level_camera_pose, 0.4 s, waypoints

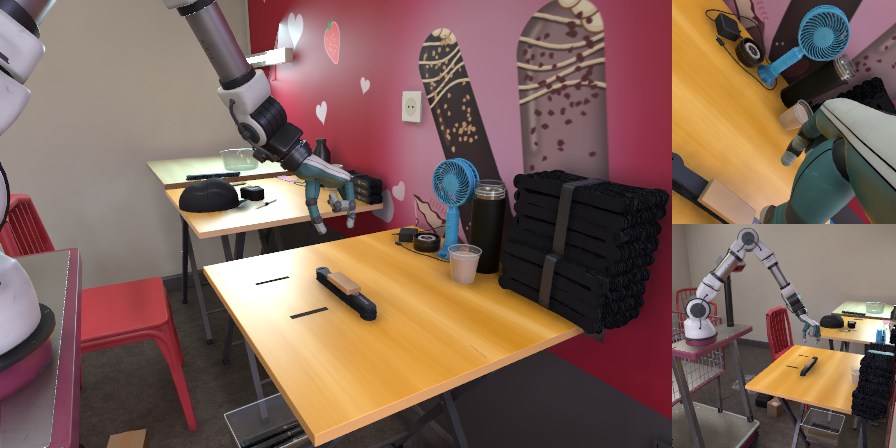R -4 254 808, 17 95 -26, 88 -3 47, 28, tips 15 17 124, 15 77 125, 6 43 74, -10 40 66. Camera 399, 0 30 95, 100 1 0
R499563452517595474588497547028t500500500i500500500m500500500r500500500

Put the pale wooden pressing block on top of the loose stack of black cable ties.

R499563452517595473588497547028t499500500m499500500
